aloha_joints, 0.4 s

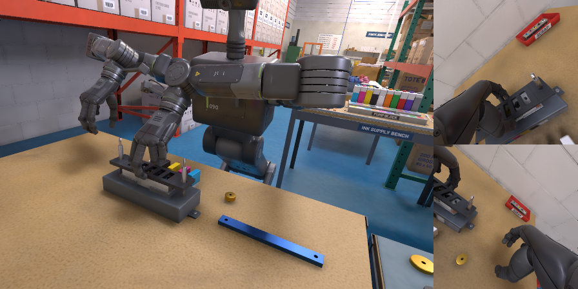R joints 137 71 -115 139 70 -75 71, 414 -250 911, 0 0 -100, 100 -2 0, 49, tips 15 15 124, 24 79 125, 7 79 125, -10 40 66, -21 39 59. L joints 113 18 -97 112 62 -85 96, 486 -11 880, 1 1 -100, -100 1 -1, 44, tips 15 -18 124, 24 -77 125, 7 -77 125, -10 -43 56, -22 -41 51. Torso joints 174. Base. Camera 884 333 1161, -84 -38 -38, -44 89 9
[1.969, 0.316, -1.701, 1.951, 1.089, -1.485, 1.669, 0.46, 0.015, -0.018, 0.124, 0.024, -0.077, 0.125, 0.007, -0.077, 0.125, -0.010, -0.043, 0.056, -0.022, -0.041, 0.051, 2.387, 1.247, -2.002, 2.431, 1.224, -1.302, 1.244, 0.51, 0.015, 0.015, 0.124, 0.024, 0.079, 0.125, 0.007, 0.079, 0.125, -0.010, 0.040, 0.066, -0.021, 0.039, 0.059, 0.174, 0.000, 0.000, 0.000]

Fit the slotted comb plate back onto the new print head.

[1.968, 0.315, -1.702, 1.950, 1.089, -1.485, 1.669, 0.30, 0.019, -0.052, 0.113, 0.022, -0.058, 0.121, 0.006, -0.061, 0.121, -0.011, -0.043, 0.056, -0.021, -0.041, 0.051, 2.387, 1.247, -2.002, 2.430, 1.224, -1.302, 1.244, 0.67, 0.015, -0.009, 0.124, 0.017, 0.104, 0.124, 0.005, 0.044, 0.085, -0.010, 0.041, 0.066, -0.021, 0.038, 0.059, 0.174, 0.000, 0.000, 0.000]
